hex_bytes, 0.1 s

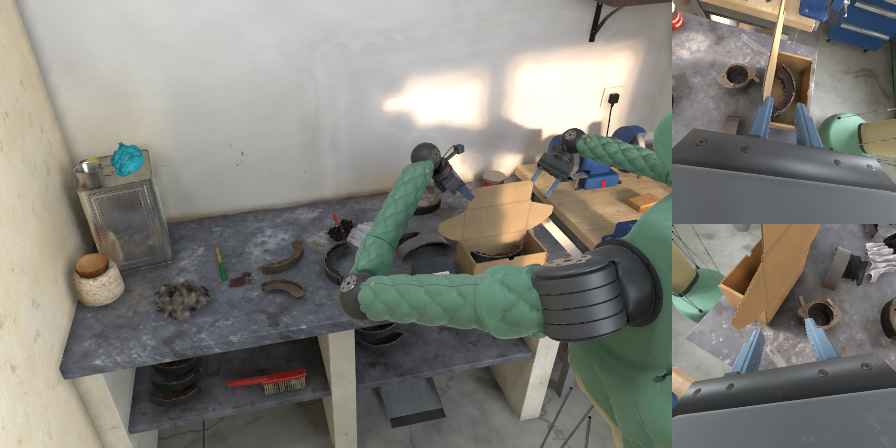R 673 1001 1636, -60 66 -45, -74 -25 62, 56. L 380 900 1463, 69 71 15, 21 1 -98, 29. Base. Camera 1209, -2 57 82, 100 4 0

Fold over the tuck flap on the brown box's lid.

7B57E785D8008008007DF8057927AB8178177F7BBB800800800
